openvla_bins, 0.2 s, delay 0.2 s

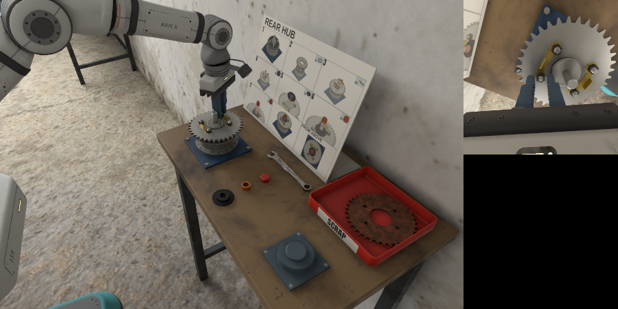R -33 -124 932, 4 76 65, -48 58 -66, 18. Base. Camera 605, -4 -76 -65

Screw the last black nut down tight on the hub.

128 129 127 125 69 79 21 128 128 128
